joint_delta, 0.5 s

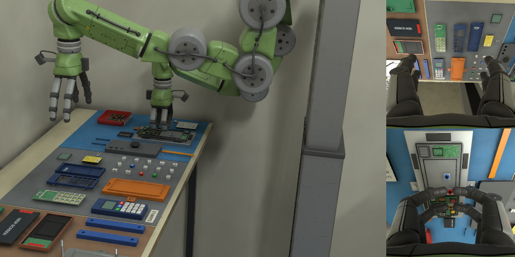R joints -10 -12 22 101 122 145 41, 405 -142 903, 0 0 -100, -2 100 0, 7, tips 18 -12 131, 18 11 131, -18 12 131, -18 -12 131. L joints 11 3 92 18 120 147 -160, 541 284 1110, 0 0 -100, 0 -100 0, 126, tips 18 74 147, 18 -74 147, -18 -74 147, -18 74 147. Torso joints 813. Base. Camera -27 1606 1616, 17 -92 -37, -98 -20 4

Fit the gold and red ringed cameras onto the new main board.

R500573479439519475529493t500503498i500494497m500494496r500506497 L500497504500499501499500 B500500500
